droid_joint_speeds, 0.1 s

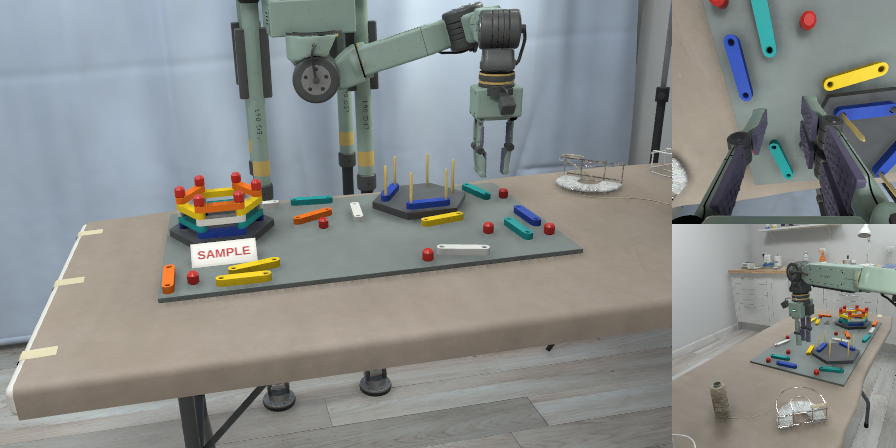R joints -80 106 86 97 73 93 -10, 669 259 109, -1 -1 -100, -13 -99 1, 33. Torso joints 551. Base. Camera 1828 -242 470, -92 16 -36, 18 98 -4

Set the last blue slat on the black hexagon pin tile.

[0.23, -0.17, 0.30, -0.55, 0.20, -0.13, -0.05, 0.72, 0.000, 0.000, 0.000, 0.00]
